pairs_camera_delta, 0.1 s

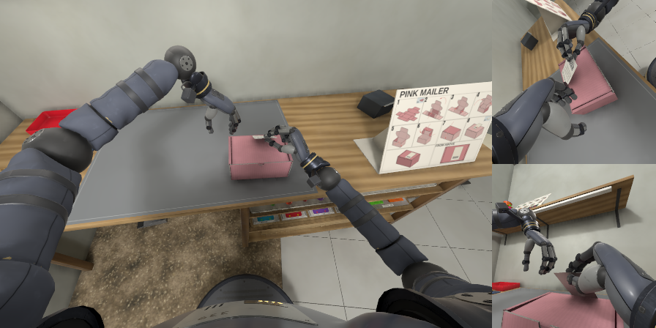R 74 -86 597, -88 -18 45, 4 -96 -29, 0, tips 15 40 123, 23 52 125, 6 51 125, -10 43 56, -22 42 51. L -81 -113 602, -14 64 76, -98 4 -21, 51, tips 15 -14 124, 21 -80 125, 4 -80 125, -12 -80 121, -28 -82 109. Base. Head -3 52. Camera 577, 0 -62 -78

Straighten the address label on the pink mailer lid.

R: position x=+0 y=+17 z=+4 rotation rx=+0.0 ry=+0.0 rz=+0.0 thumb thumb_x=+0 thumb_y=+7 thumb_z=-3 index index_x=-1 index_y=-3 index_z=-2 middle middle_x=-1 middle_y=-4 middle_z=-2 ring ring_x=+0 ring_y=+0 ring_z=+0 little little_x=+0 little_y=+0 little_z=+0 | L: position x=+15 y=-2 z=+4 rotation rx=+0.5 ry=+0.0 rz=+0.0 grip=+1 thumb thumb_x=+0 thumb_y=+1 thumb_z=+0 middle middle_x=+0 middle_y=+0 middle_z=-1 little little_x=+0 little_y=+0 little_z=+0 | base forward=+0 left=+0 turn_left=+0.0
